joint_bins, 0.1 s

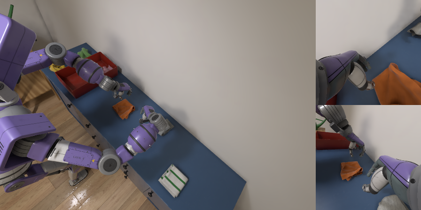R joints 75 53 -26 69 98 -85 -36, 544 -331 138, -18 30 -94, 73 68 8, 16, tips 15 25 124, 15 69 125, 6 44 74, -10 40 66. L joints 120 -1 -110 74 59 -61 83, 591 -126 92, 2 -1 -100, -99 11 -2, 40, tips 15 -20 124, 24 -74 126, 6 -74 125, -10 -40 66. Torso joints 419. Base. Camera 180 -614 1000, 49 26 -83, 67 -73 16

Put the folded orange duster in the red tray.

128 128 128 128 128 128 128 43 128 128 128 128 128 128 128 128 128 128 128 128 122 124 133 121 124 125 126 105 128 128 128 128 128 128 128 128 128 128 128 128 128 128 128 128
